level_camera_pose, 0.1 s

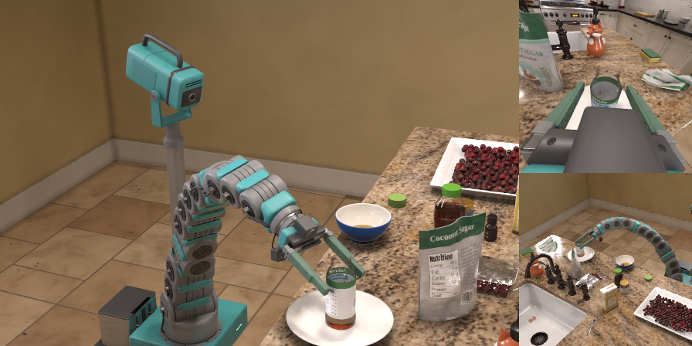R 129 732 1202, 58 37 -72, -78 0 -63, 80. Camera 1755, -1 40 92, 100 3 0
R532683550558537428422500437080

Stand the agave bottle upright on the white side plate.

R528680555558537428422500437080
